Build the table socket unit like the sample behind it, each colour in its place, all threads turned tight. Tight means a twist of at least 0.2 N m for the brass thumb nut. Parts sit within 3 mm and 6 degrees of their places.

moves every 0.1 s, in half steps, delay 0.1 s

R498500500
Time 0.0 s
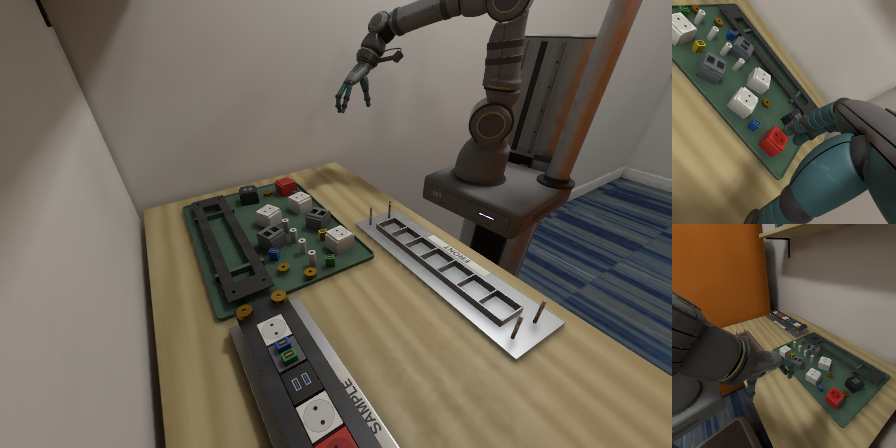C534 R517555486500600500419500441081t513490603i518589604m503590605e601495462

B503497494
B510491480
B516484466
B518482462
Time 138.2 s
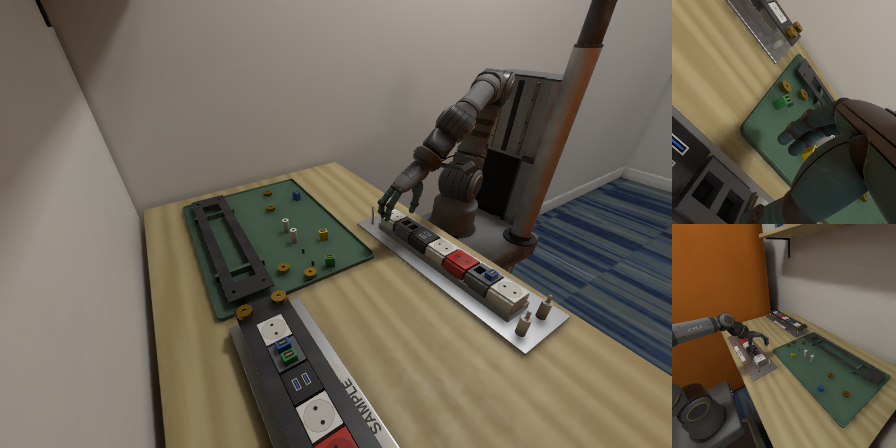C534 R536593401488599504412492453061t512502604i518576605m503576605e609543477

R352494511496520489500t500512500i500488500m500488500
R349498510494520491500t500512500i500489500m500488500
R353502509494518491500t500505500i500495500m500495500
R371514508495518493500t500503500i500496500m500497500
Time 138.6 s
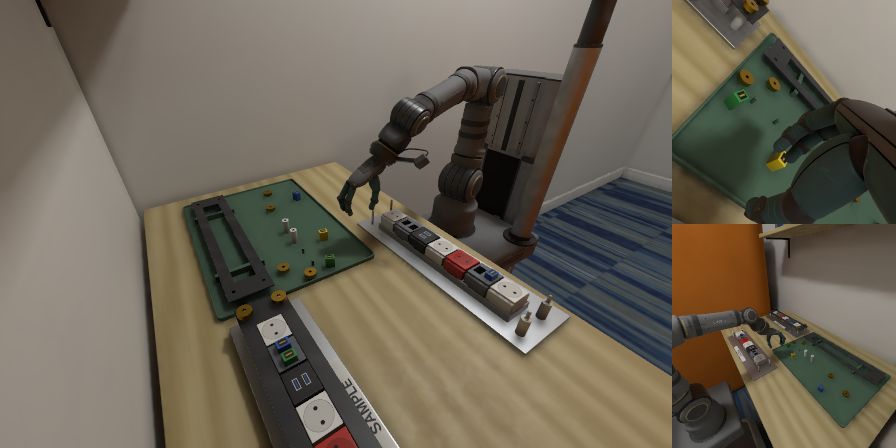C534 R513591402496600503407497463040t513513605i518565605m503565605e597540465

R396522508495514493500t500503500i500498500
R434522505495510497500t500504499i500497499m500497499
Rt500501500i500499500m500499500
Rt500504500i500497500m500498500
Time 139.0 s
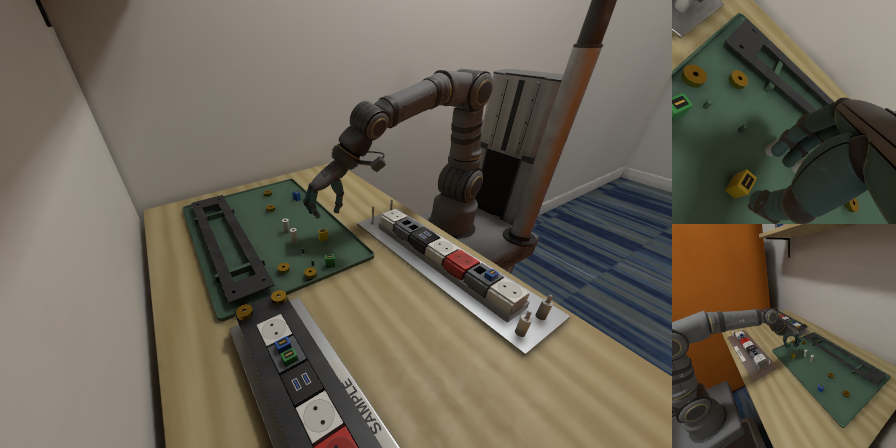C534 R496593403501600501404501470032t513517604i518561605m503561605e585541456

Rt500500501i500501500m500501500
R498500500i500501500
R498500500t500499500m500501500
R498502500
R500518500500498500500
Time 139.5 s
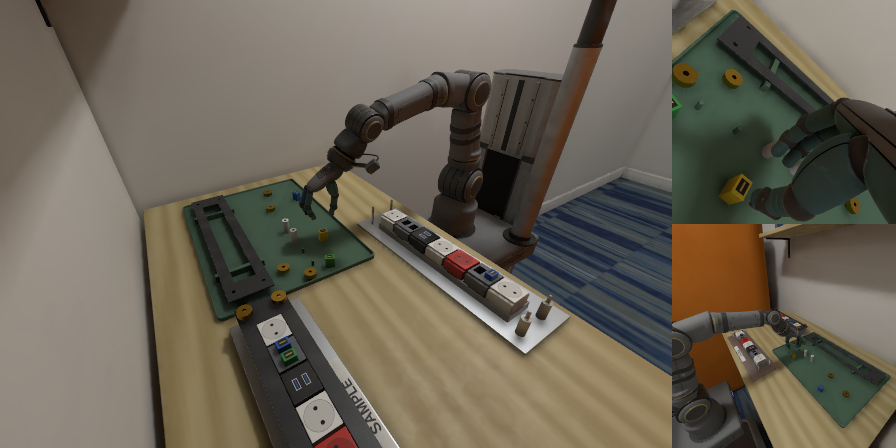C534 R494594404500600500404500471031t513518605i518561605m503561605e584541455

R500536500500496500500
R500550500
R500556502500496500500
R500550502
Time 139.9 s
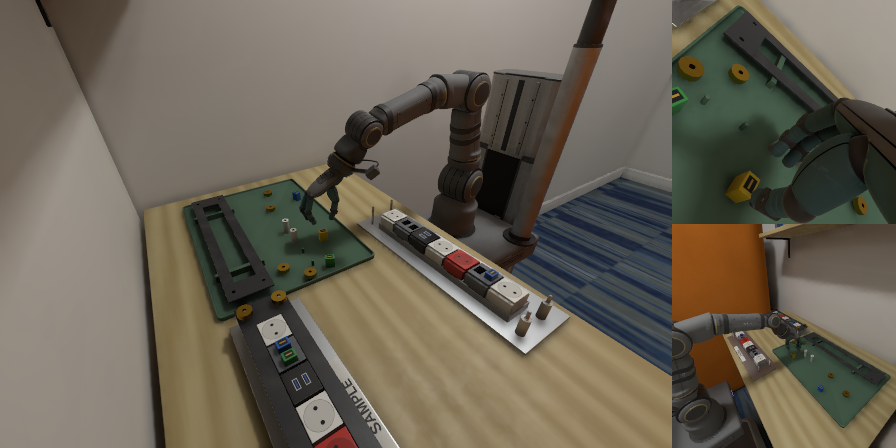C534 R494599403500600500405500470031t513518605i518561605m503561605e584541455

R498540502t500503500i500498500m500497500
R498528500t500506500i500496500m500495500
R498518500
R500512500t500505500i500496500m500495500
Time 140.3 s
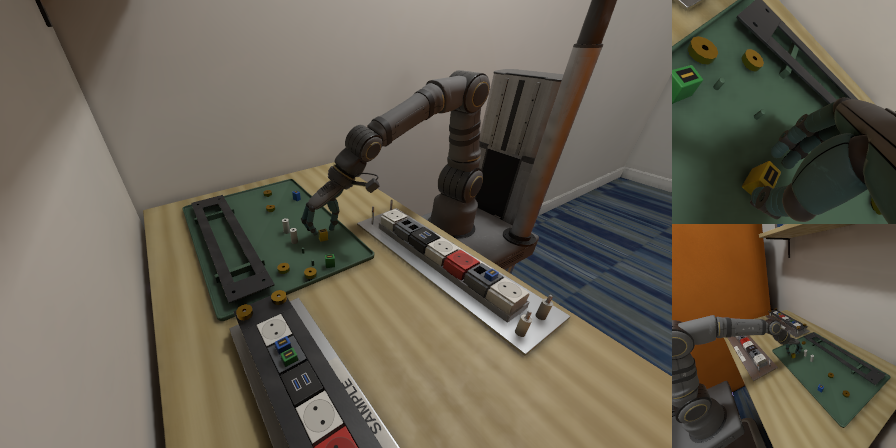C534 R494605404500600500405500469026t513520605i518559605m503559605e583541455

Rt500504500i500496500m500495500
Rt500504500i500496500m500495500
Rt500500499i500496500m500501500
Rt500504499i500499500m500499500
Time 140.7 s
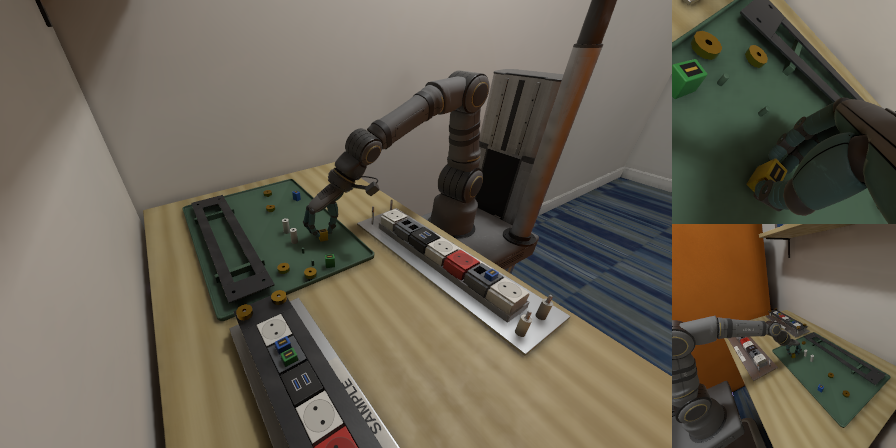C534 R494607403500600500405500469017t513524605i518555605m503554606e583541454

Rt500508498i500497499m500498499
Rt501512497i500495498m500496499
hold
R498494500t501511497i499493498m500495498
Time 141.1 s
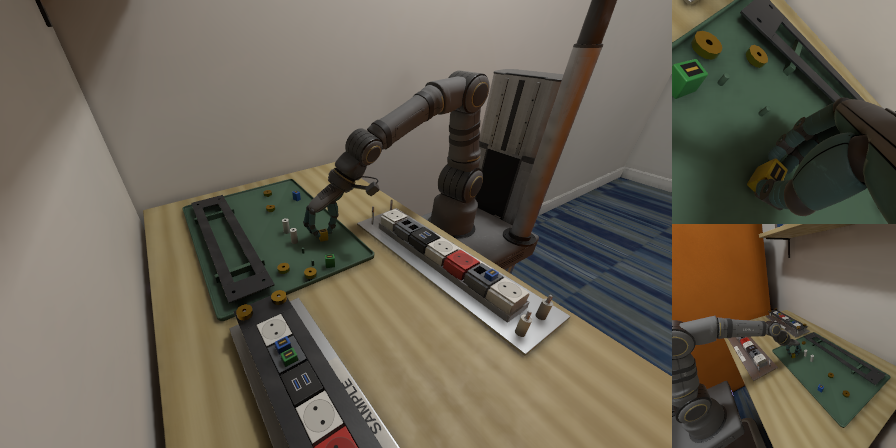C534 R494607403500600500405500469016t513526604i518554605m503554605e583541454

R500470500
R507440495500498500500
R533420482500494500500
R563414465500492500500
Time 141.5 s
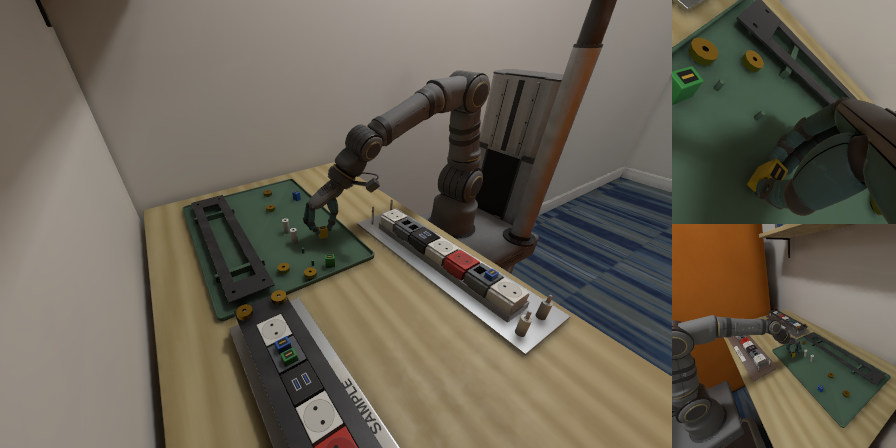C534 R494603403500600500405500469016t513526604i517554605m503554605e584541455

R593428450500490500500
R611446438500490500500
R622468432500488498500
R626484430500488498500
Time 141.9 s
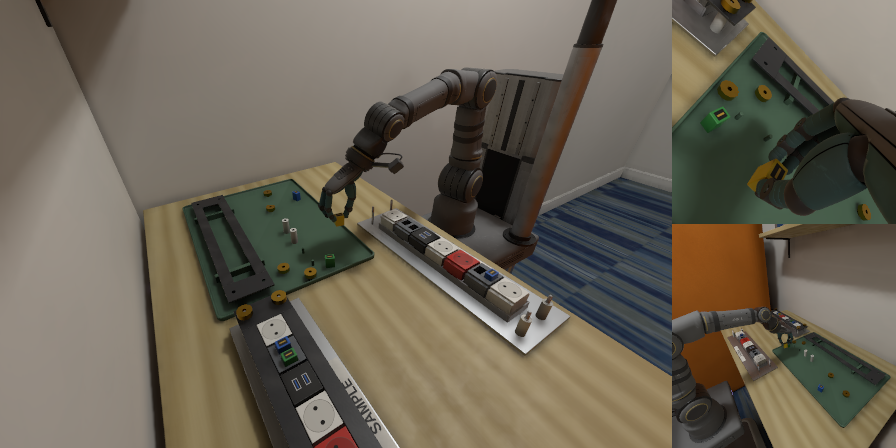C534 R509591395500600500407499464016t513526604i517554605m503554605e592540460

R628492429502488498500
R630496429502490500500
R630498429500490500500
R630500429500488500500
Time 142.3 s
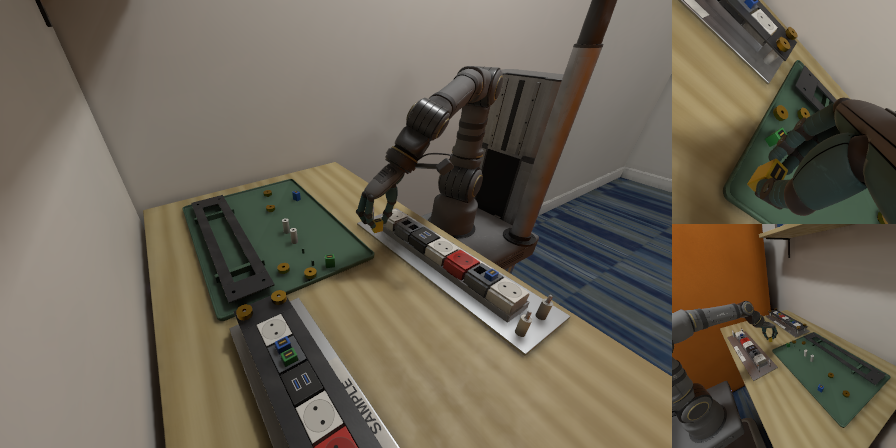C534 R527590385500600500409500458016t513526604i517554605m503554605e595540462

R630500429500488498500
R630500429500488498500
R630500429500488498500
R626502432500488500500
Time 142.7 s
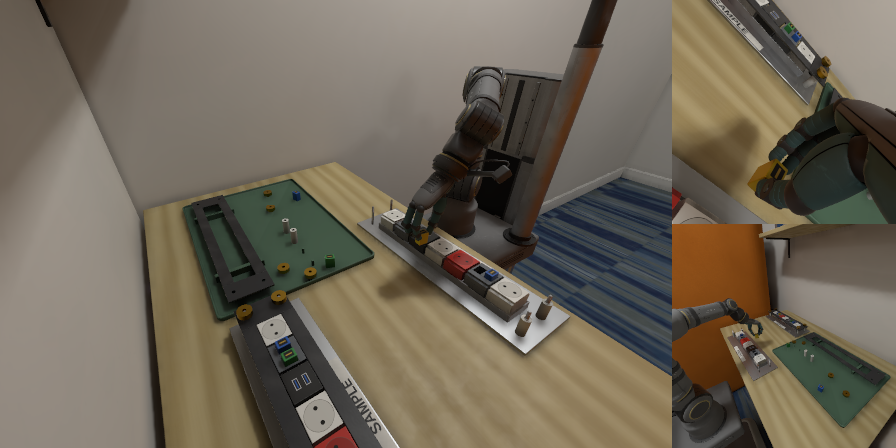C534 R548589373500600500412500453016t513526604i517554605m503554605e597540462

R613508438500490500500
R593514450500492498500
R559514468498494498500
hold
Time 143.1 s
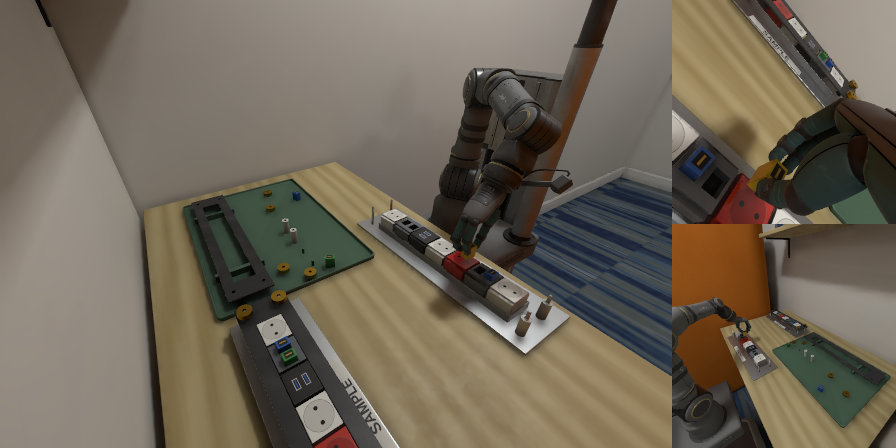C534 R566591363500600501415500448016t513526604i517554605m503554605e595540457

R511504494
hold
hold
hold
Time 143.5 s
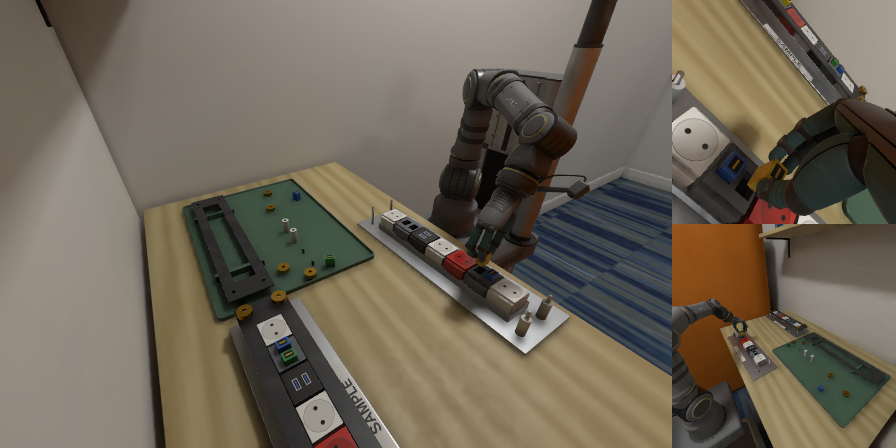C534 R571592361500600500415500447016t513526604i517554605m503554605e595540456

hold
hold
R496498503
hold
R496498503
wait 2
R496506503497494492500
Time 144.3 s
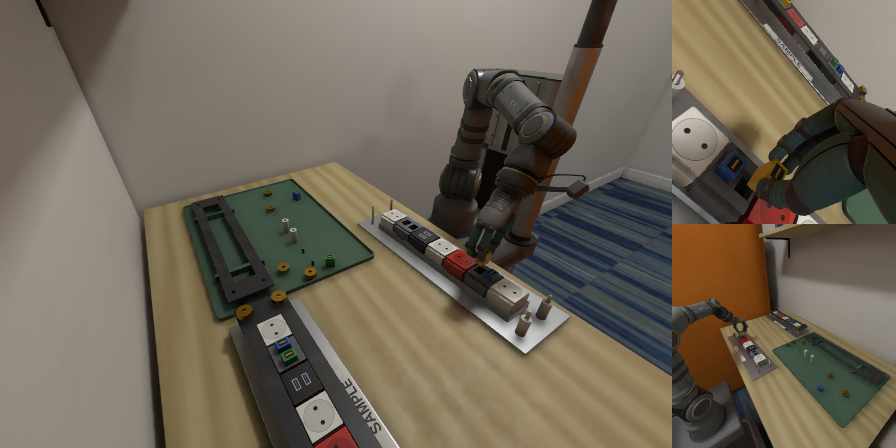C534 R570592361500600500415500447016t513526604i517554605m503554605e595540456

R496512503491488485500
R492518503488490478500
R490520504488494478500
R492516503491498483500t500511497m501496499
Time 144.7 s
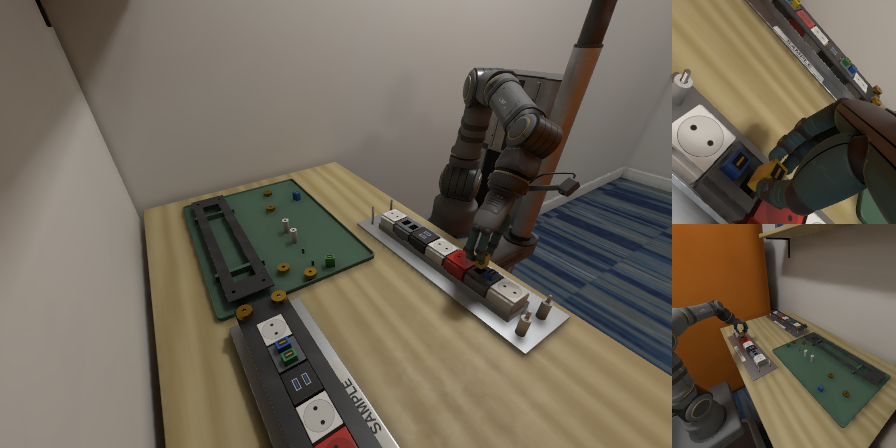C534 R570594361508600496418504443016t513526604i517554605m503554605e596540458

R492512503
R494508503
R494504503500500498500
R494502501
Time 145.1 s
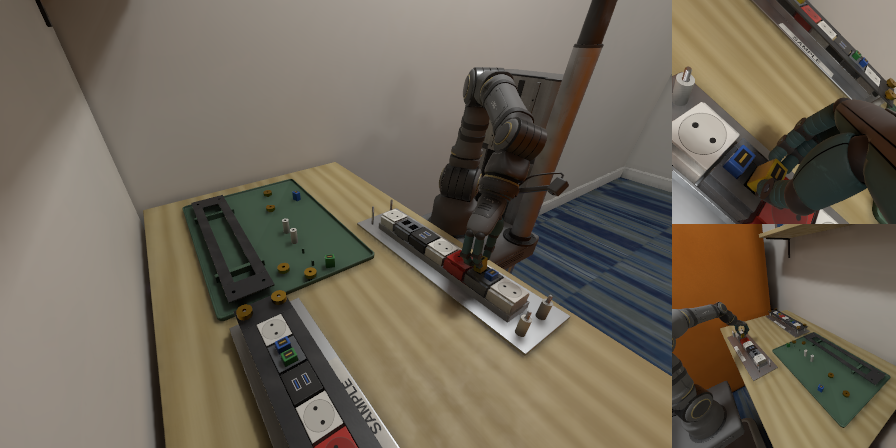C534 R570596361514599493419507442016t512526604i517554605m504554605e596540459

R494500501502500502500
R498502500503500508500
R502504500506500513500
R504506497507500515500
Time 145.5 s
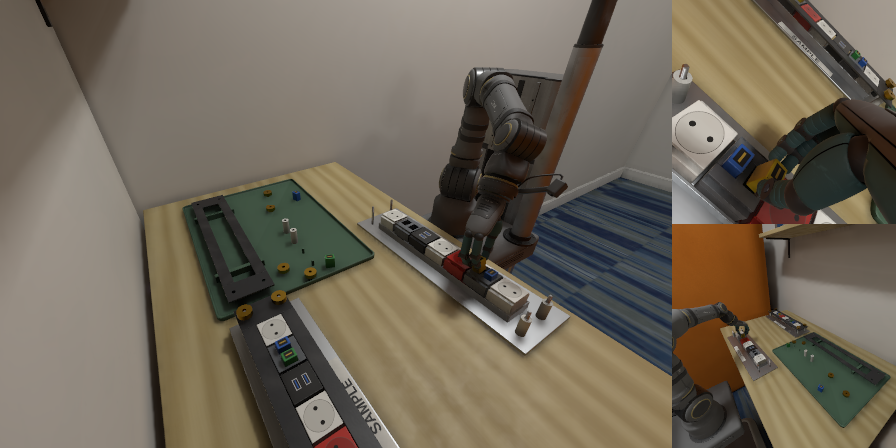C534 R569596362512599494419506442016t512526604i517554605m504554606e596540459

R506506497507500517500
R504506497505500515500
R504506499504498513500
R502510500
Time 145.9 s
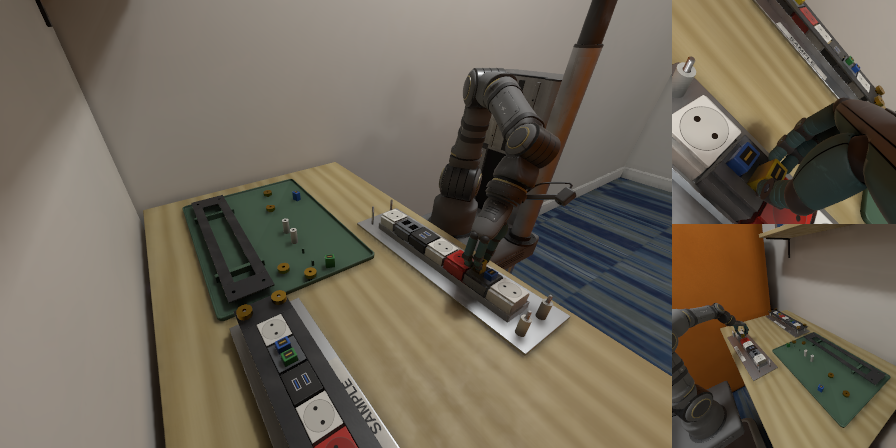C534 R570597361502600498418501442016t512526604i517554605m504554606e595540457

R502512500
R500512500
hold
hold
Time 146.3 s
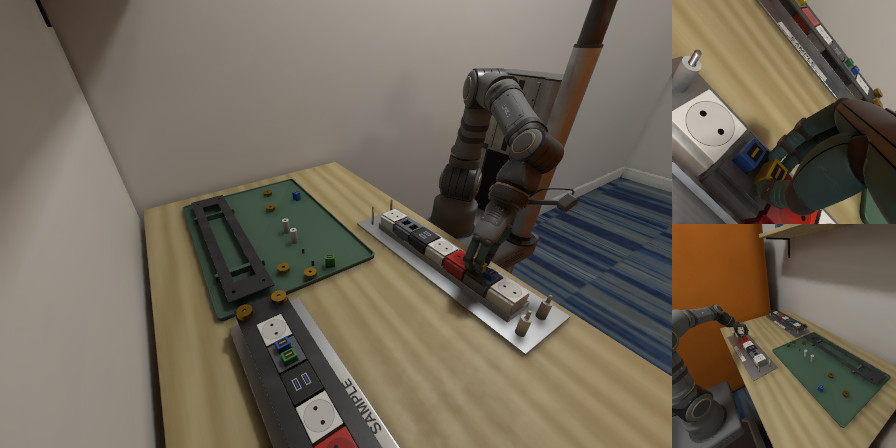C534 R570599361500600499419500442016t512526604i517554605m504554606e595540457

hold
hold
R498498500t501508498i500495499m500497499
R498496500t500503500i500498500m500499500
Rt500499500i500501500m500501500
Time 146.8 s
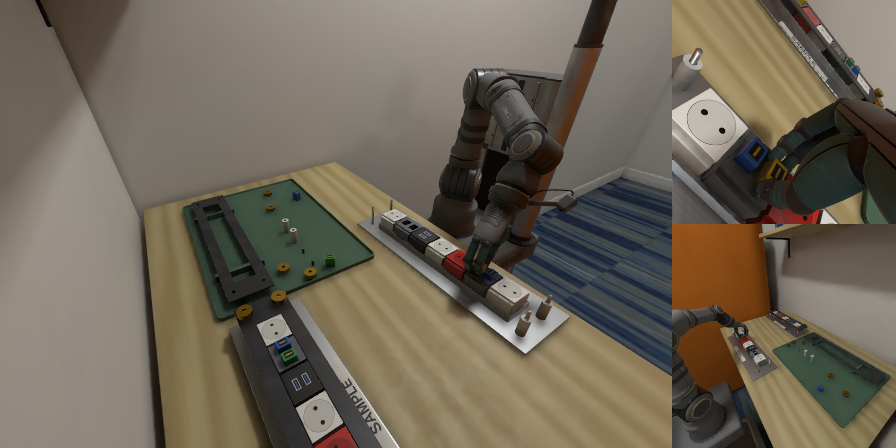C534 R570599361500600499419500442016t512526604i517554605m504554606e595540457

Rt500499500i500501500m500501500
Rt500498500i500502500m500502500
R498492502500502500500t500501500i500499500m500499500
R492472503500504500500t500498500i500502500m500502500
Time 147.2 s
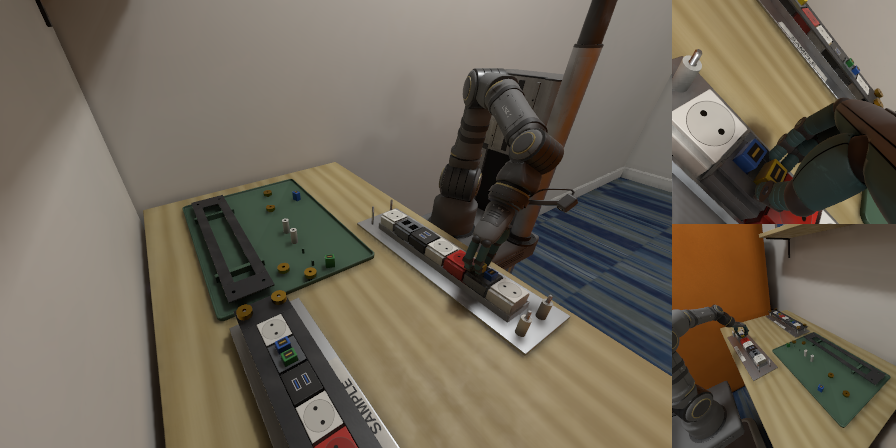C534 R570599361500600499419500442020t512524605i517556605m504556606e595540457

R479452506500506500500t500494500i500506500m500506500
R445450513500512500500
R409464524502518500500i500503500
R381480530502524500500
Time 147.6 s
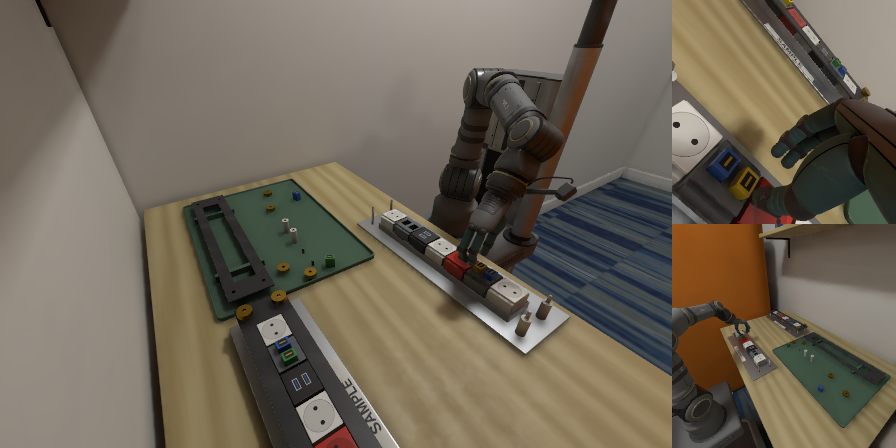C534 R566593362500600499416500445030t512519605i517561605m504561606e595540457

R370490532500526500500
R364496535500528500500
R362498536500528500500t501500500
R360500536500528502500
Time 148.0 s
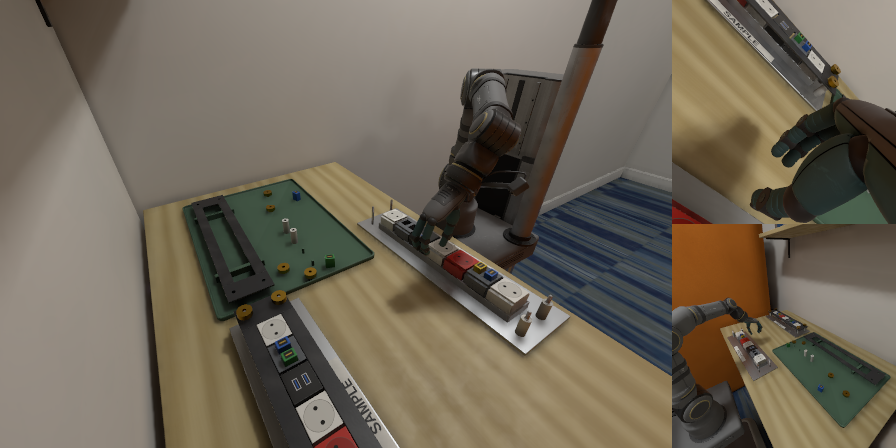C534 R546591367501600499409500458031t512518605i517561605m504562606e593540456

R362500536500526502500
R362500536502526502500
R362500536502526500500
R362500536500526500500
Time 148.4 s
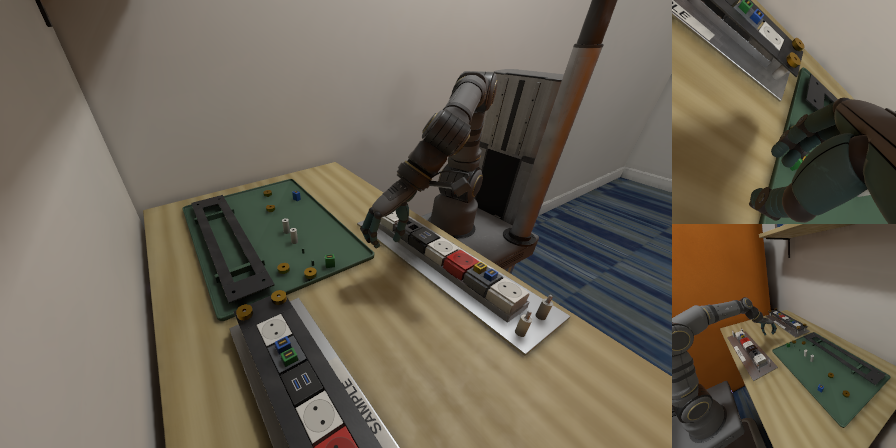C534 R524591373500600500404500471031t513518605i517561605m504562606e588541452

R366502535500526500500
R383510530500524502500
R407520524500520502500
R440518516500514502500
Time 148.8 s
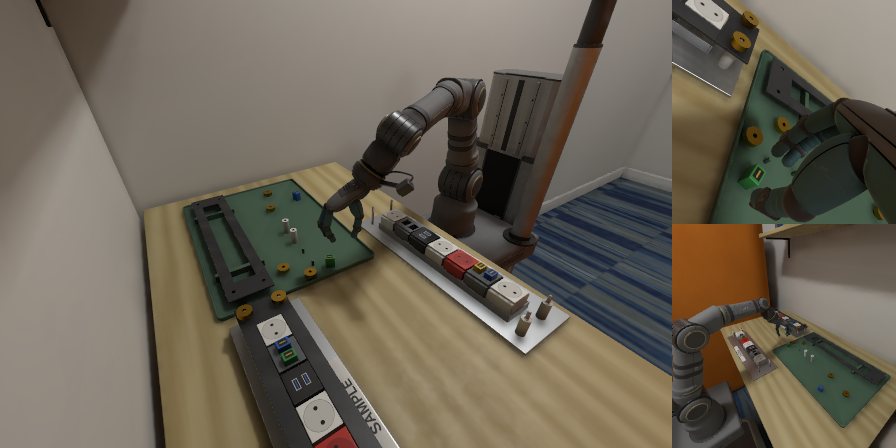C534 R502592378500600500401501486031t513518605i517561605m504562606e577544445

R469512509
hold
hold
hold
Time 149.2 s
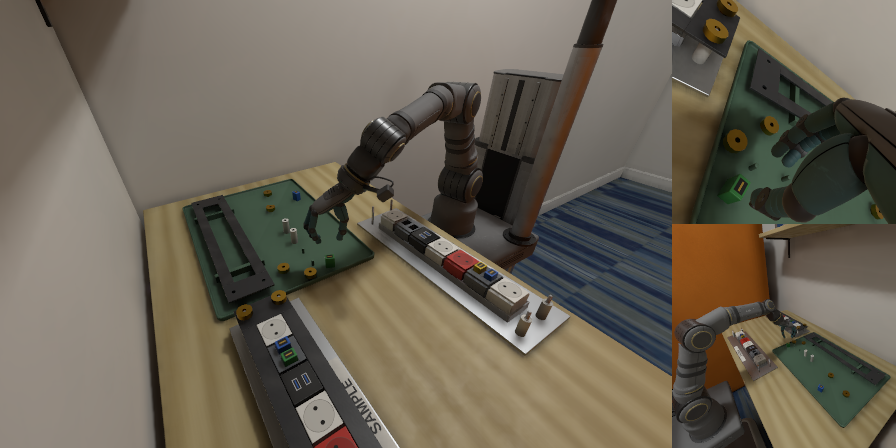C534 R498594379500600500401500489031t513518605i517561605m504562606e576545444

R498500500
R498502500
R500520500500496500500
R502538500500494500500
R502552500500494500500
R500556500
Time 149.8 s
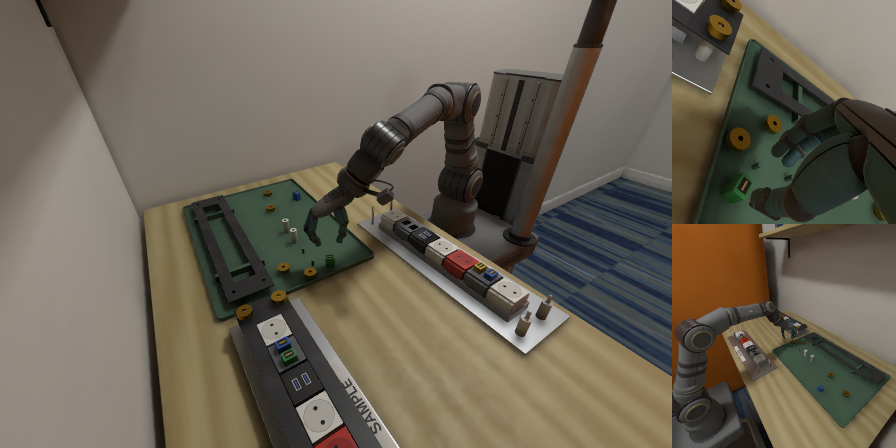C534 R498596379500600500401500488031t513518605i517561605m504562606e576545444

R500550500
R500542500t500504500i500497500m500496500
R500528500t500506500i500495500m500494500
R498520502t500506500i500495500m500494500
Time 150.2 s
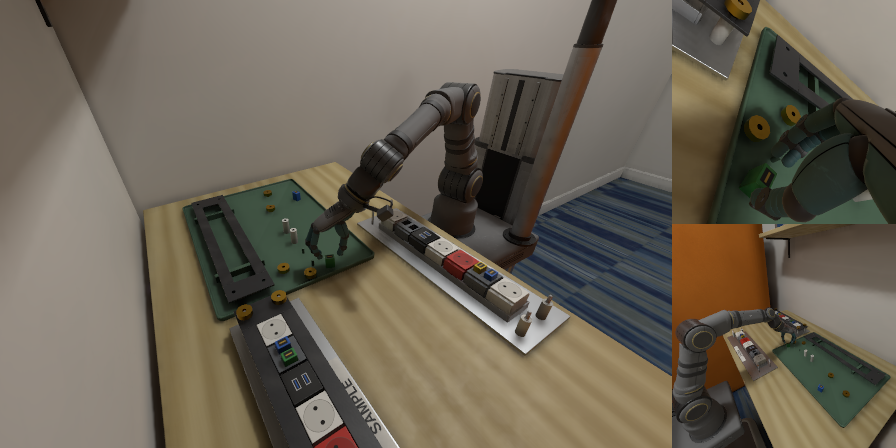C534 R499604379500600500401500486030t513518605i517560605m504561606e575545444

Rt500505500i500494500m500493499
Rt500505500i500494500m500494500
Rt500503500i500494500m500496500
Rt500504499i500498499m500499499
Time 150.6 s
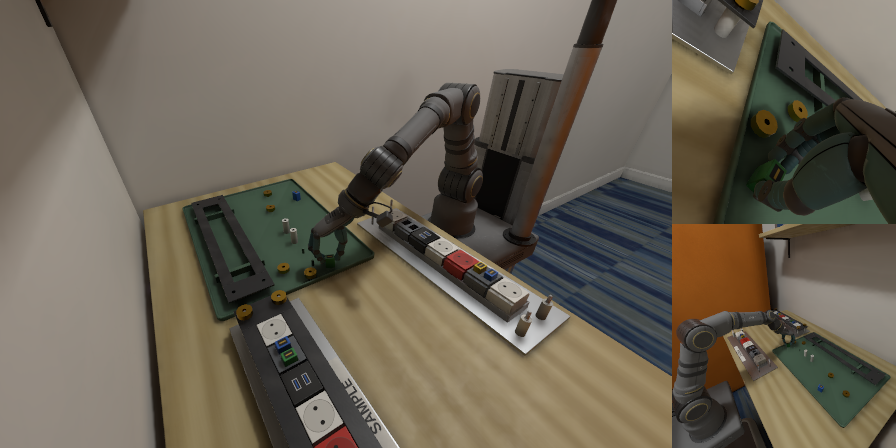C534 R498607379500600500401500486018t513524605i517554606m504554606e575546443

Rt500508497i500496498m500498498
Rt501513496i500494497m500497498
R500500500t501511497i500493498
Rt501511497m500496499
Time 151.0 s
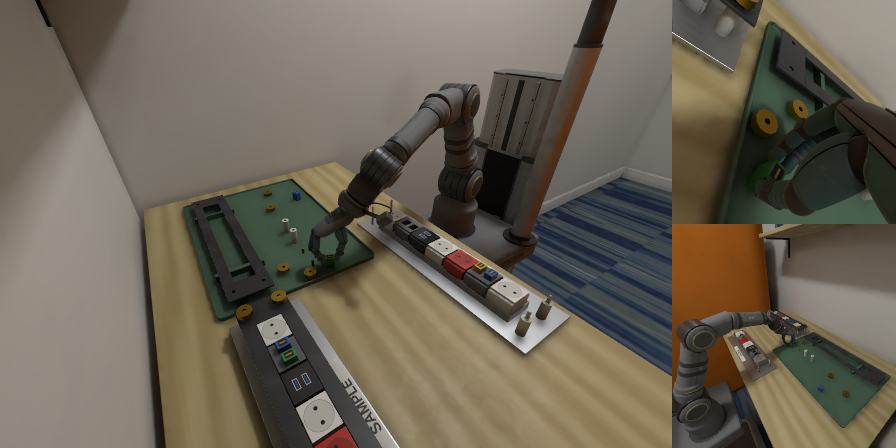C534 R499607379500600500401500486016t513525604i518554605m504554605e575546443

hold
hold
R500500500
R502500500
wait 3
R500470502500496500500
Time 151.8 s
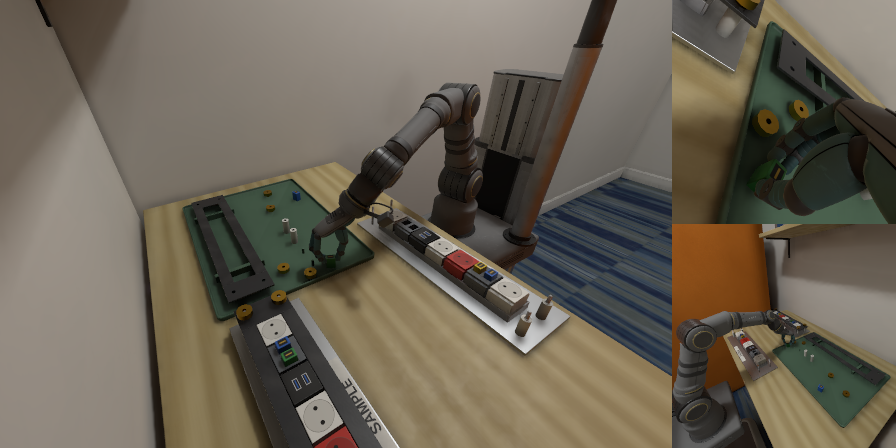C534 R499607379500600500401500486016t513525604i518553605m504554605e575546443

R507440505500492500500
R533414515498484500500
R566408527500478500500
R596424540500474500500
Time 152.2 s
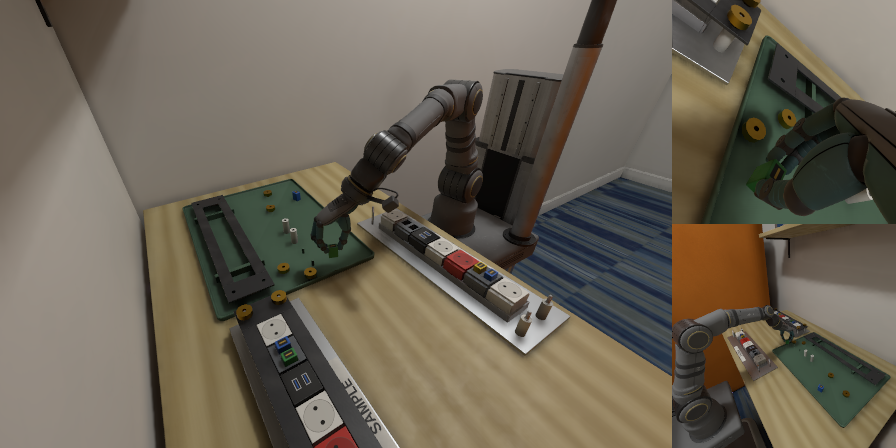C534 R503596380500600500402500480016t513525604i518553605m504554606e580543448

R618448551500472500500
R631470555500470498500
R638486558502468498500
R640494557502468498500e596508601
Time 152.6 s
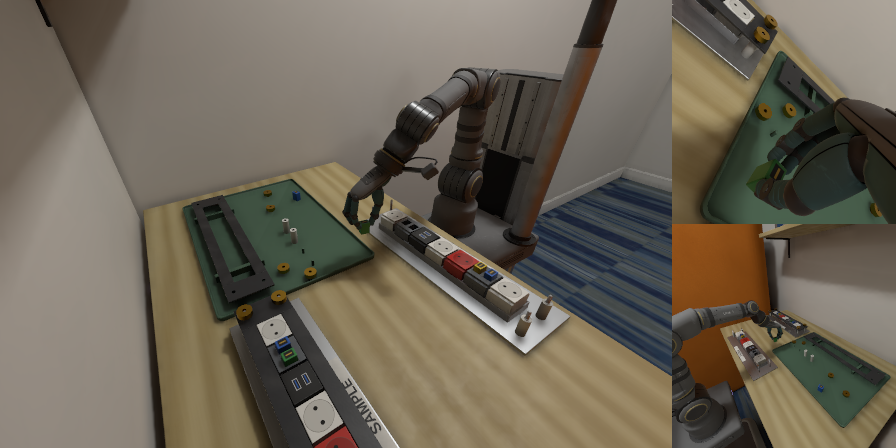C534 R520590387499600500406499466016t513525604i518553605m504554606e591540458

R635500556502470500500
R620510550502472498500
R597518542502478498500
R564518528500484498500
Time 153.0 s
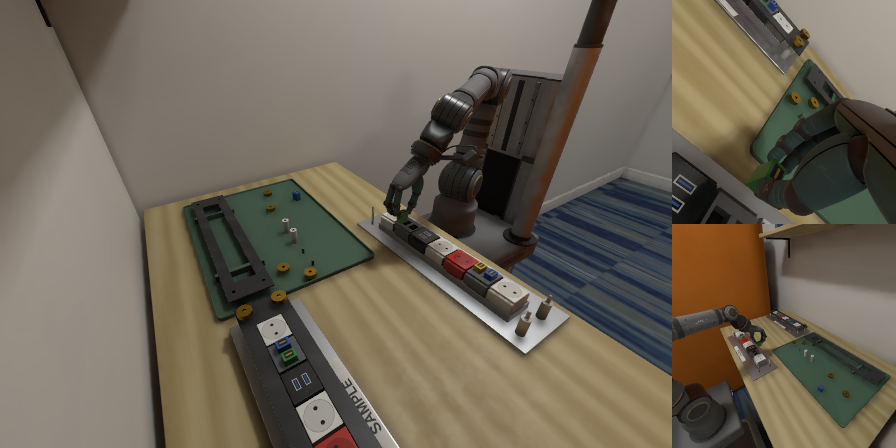C534 R541590396499600500413499451016t513525604i518553605m504554606e606542474

R533512515
hold
hold
hold
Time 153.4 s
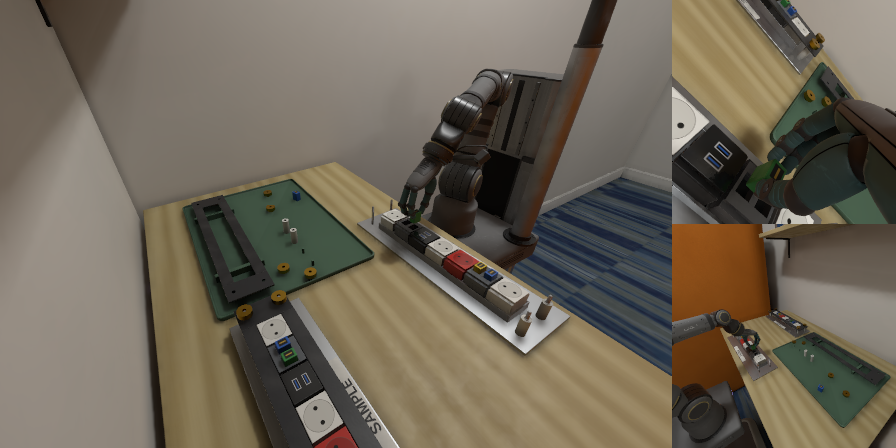C534 R547592398499600500415499447016t513525604i518553605m504554606e611545480

hold
R496506503497496492500
R494512503494494487500
R491518506491494481500
R491518506490496479500
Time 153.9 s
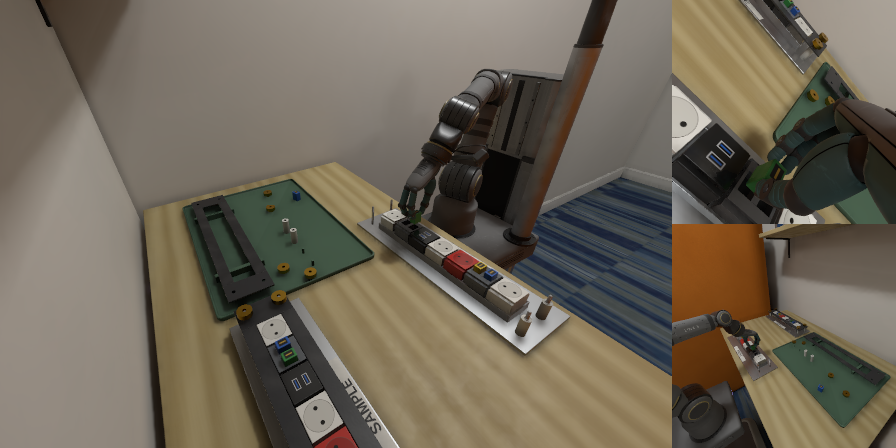C534 R547593398503600498416502445016t513525604i518553605m504554606e610544481

R492516503493498483500
R494514501
R494508501
R492504501
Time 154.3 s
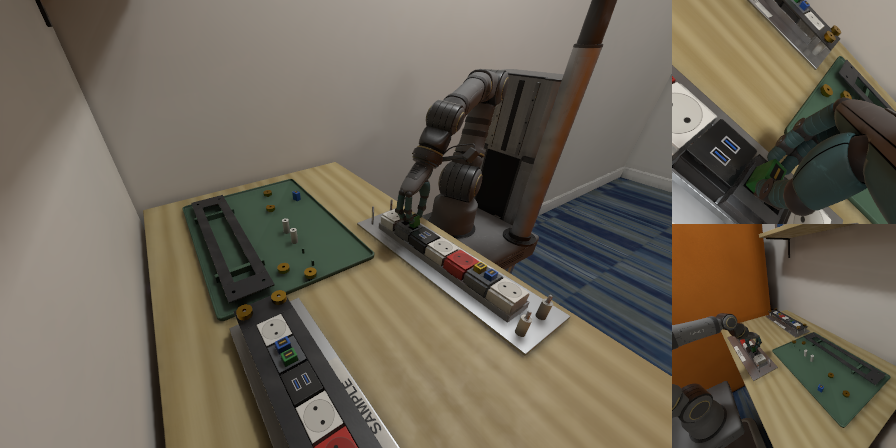C534 R546595399512599495417507444016t513525604i518553605m504554606e608544481

R494502501500500502500
R496502501501500504500
R500504500503500508500
R502504498504500511500
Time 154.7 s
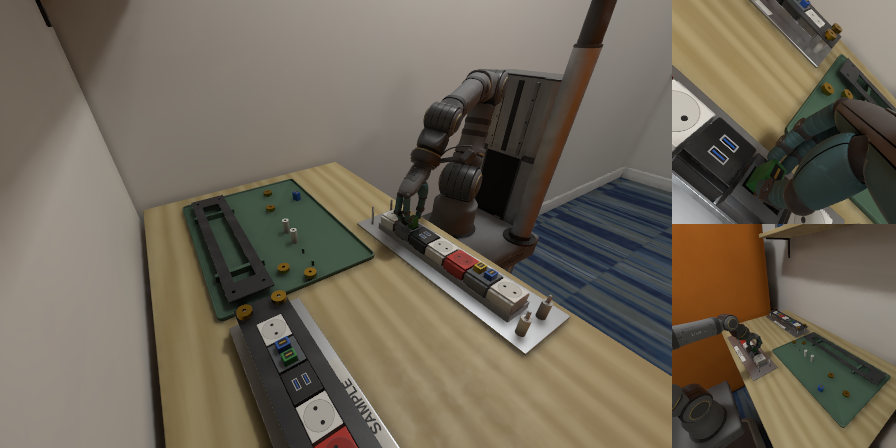C534 R546596399511599495417506444016t513525604i518553605m504554606e608544481

R504506497507500515500
R504506497507500517500
R504506499507500515500
R504506499504500513500
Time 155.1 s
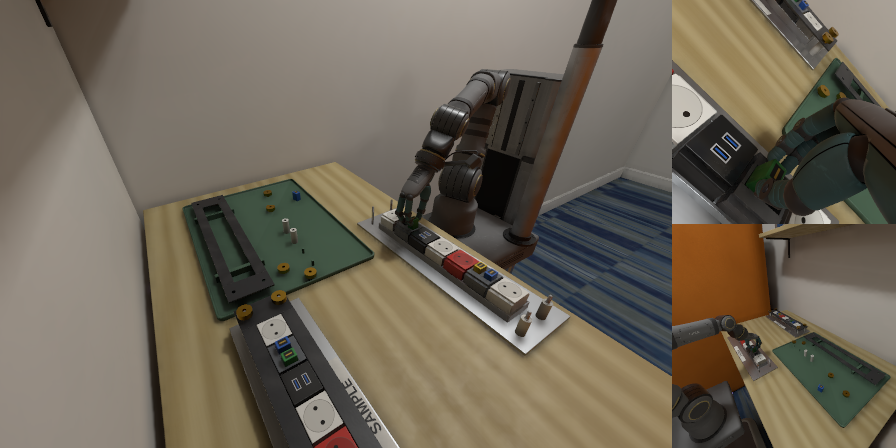C534 R546597399503600498417501444016t513525604i518553605m504554606e610544480

R504510499
R502514500
R500512500
hold
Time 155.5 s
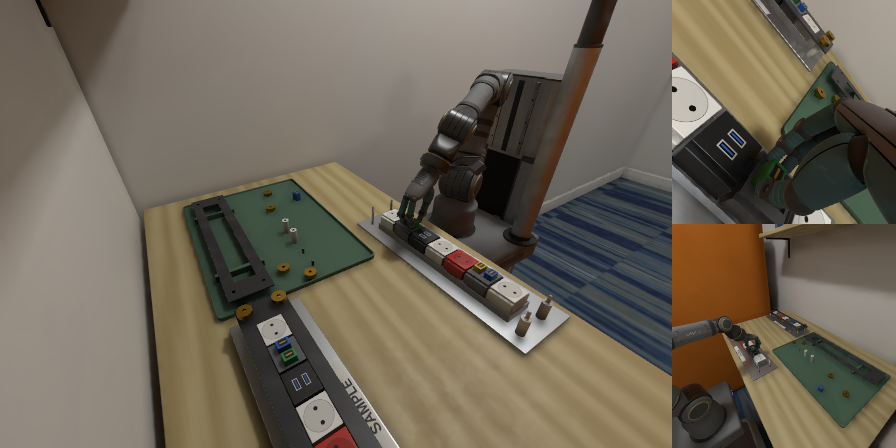C534 R547598398498600499417498444016t513525604i518553605m504554606e611545481

hold
hold
hold
Rt500505499i500496499m500498499
R498498500t500499500i500499500m500499500
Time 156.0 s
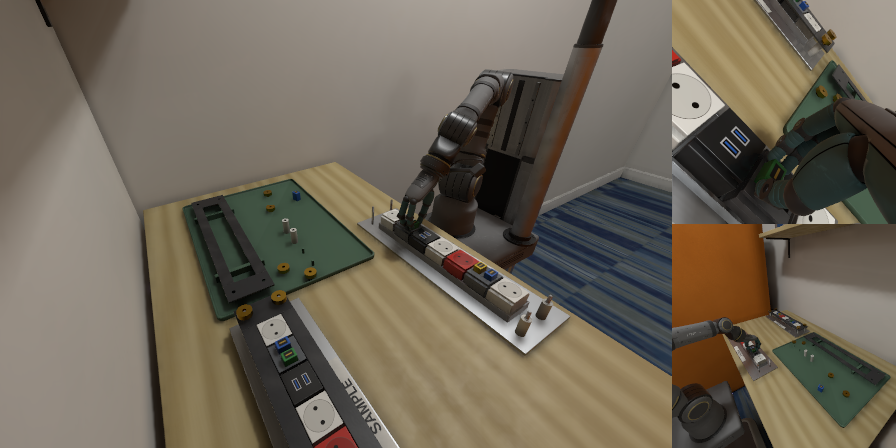C534 R547599398498600500417498444016t513525605i518554605m504554606e611545480

Ri500501500m500501500
Rt500499500i500502500m500502500
R498498500t500499500i500503500m500503500
R496492501t500497500i500503500m500503500
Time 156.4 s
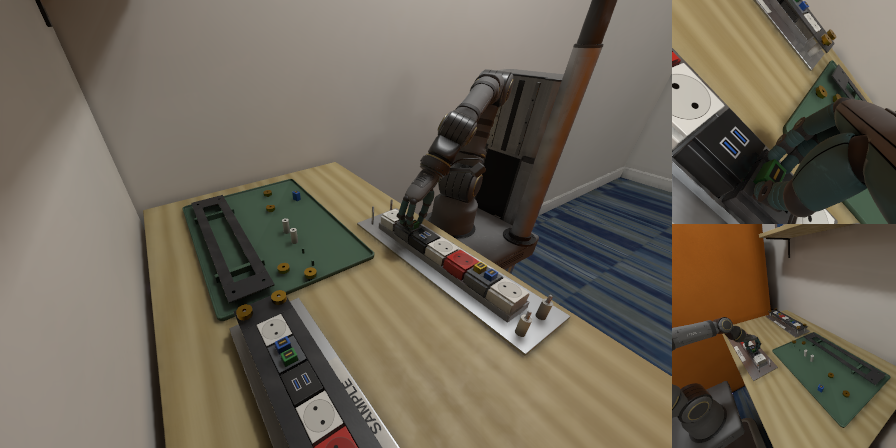C534 R547599398498600500417498444020t513523605i518555606m504555606e611545480

R488470500t500496500i500504500m500504500
R472450501502502500500
R434452503502506500500
R395466504500510500500
